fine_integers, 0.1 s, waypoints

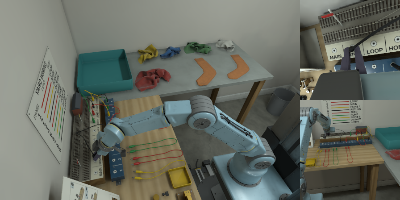R 771 -123 100, 58 3 -82, 3 -100 -2, 10. Base. Camera 624 348 865, -14 -71 -69, -98 20 0
77140,-12252,9963,-29702,-337,-9437,1027,0,0,0

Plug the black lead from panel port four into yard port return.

77147,-12241,8976,-29852,-398,-9481,40,8,-26,0
